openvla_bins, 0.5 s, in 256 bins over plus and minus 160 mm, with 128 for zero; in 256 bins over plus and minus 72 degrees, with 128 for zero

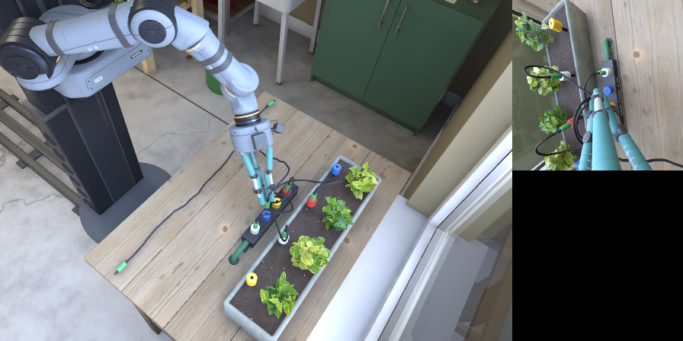R 24 69 1002, 22 93 30, -96 14 24, 14. Base. Camera 973, 5 -57 -82

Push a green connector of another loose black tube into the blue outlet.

130 132 131 128 128 128 0 128 128 128
